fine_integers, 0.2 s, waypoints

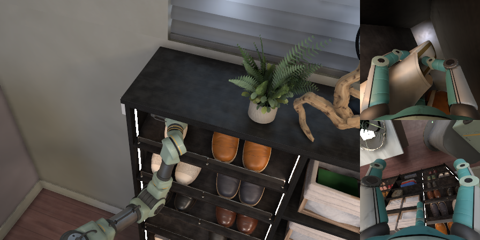R 303 -215 1503, 0 0 -100, 0 100 0, 142, tips 0 -82 147, 71 41 147, -71 41 147. L 572 592 1448, 46 89 -1, -7 5 100, 36, tips 0 13 142, 29 -15 145, -29 -15 144. Camera 118 -367 2396, 31 64 -70, 91 -41 3
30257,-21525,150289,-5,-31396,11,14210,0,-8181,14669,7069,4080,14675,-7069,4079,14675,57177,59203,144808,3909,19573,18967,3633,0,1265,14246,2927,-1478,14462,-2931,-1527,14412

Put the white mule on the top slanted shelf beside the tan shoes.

30209,-21573,150295,-5,-31409,1,14210,0,-8180,14669,7068,4079,14675,-7068,4079,14675,56917,59004,144002,3608,19045,19233,2151,0,141,13697,724,123,13263,-1022,-41,13609
